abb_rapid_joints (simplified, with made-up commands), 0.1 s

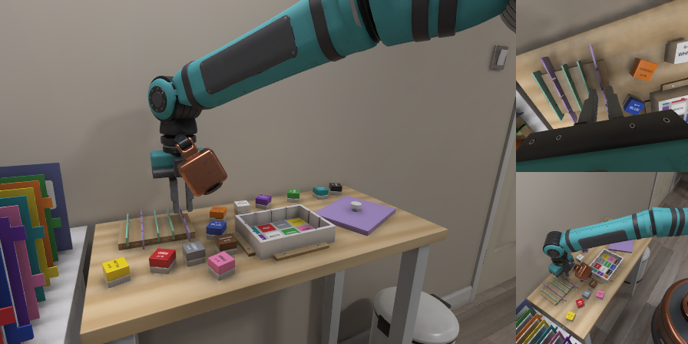R joints -22 23 86 0 72 -146, 809 307 53, 0 0 -100, -21 -98 0, 17. Camera 234 505 294, 80 -54 -27, -56 -83 1
MoveAbsJ [-22.4,22.7,85.6,-0.1,71.5,-145.6], v10, fine, tool0;
g_MoveTo 16.8;

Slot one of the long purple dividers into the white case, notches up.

MoveAbsJ [-22.4,23.1,86.7,-0.1,70.1,-145.5], v50, fine, tool0;
